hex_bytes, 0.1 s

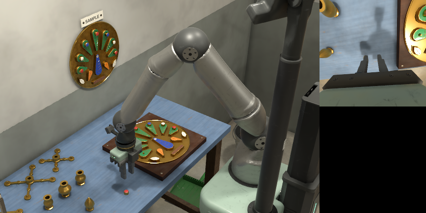R -113 1060 1177, 0 100 0, 66 0 75, 27. Camera 1124, 0 55 83, 100 0 0

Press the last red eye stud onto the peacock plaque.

79E79085B7F87FE8CBC16
